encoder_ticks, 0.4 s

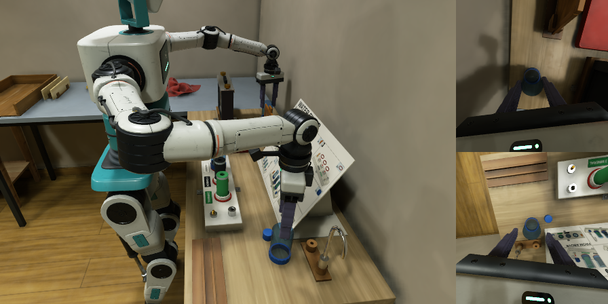R joints 93 72 -99 94 -89 84 -144, 448 -435 131, -1 0 -100, 24 97 0, 76. L joints 90 41 -108 48 -78 77 -68, 590 423 87, 0 0 -100, -96 -29 0, 55. Torso joints 393. Base. Camera 260 -941 648, 8 85 -52, 100 -9 0
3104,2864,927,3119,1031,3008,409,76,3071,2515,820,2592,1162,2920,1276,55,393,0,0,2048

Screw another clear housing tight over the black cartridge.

3082,2865,949,3118,1024,3009,409,76,3169,2611,788,2878,1134,2937,1597,47,396,0,0,2048
